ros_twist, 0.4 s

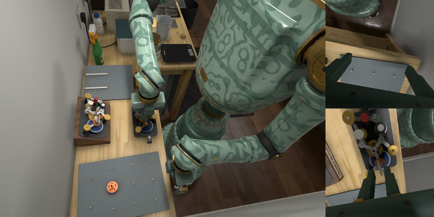R 358 51 122, 1 1 -100, -100 8 -1, 19. L 298 277 92, 0 1 -100, 9 100 1, 110. Base. Camera 449 394 731, -22 -50 -84, -97 23 12

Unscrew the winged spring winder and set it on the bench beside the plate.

right_twist: {linear: {x: -0.001, y: 0.000, z: -0.054}, angular: {x: 0.00, y: 0.00, z: 0.00}}
right_gripper: {position: 0.019}
left_twist: {linear: {x: 0.000, y: 0.000, z: 0.000}, angular: {x: 0.00, y: 0.00, z: 0.00}}
left_gripper: {position: 0.110}
cmd_vel: {linear: {x: 0.000, y: 0.000}, angular: {z: 0.000}}
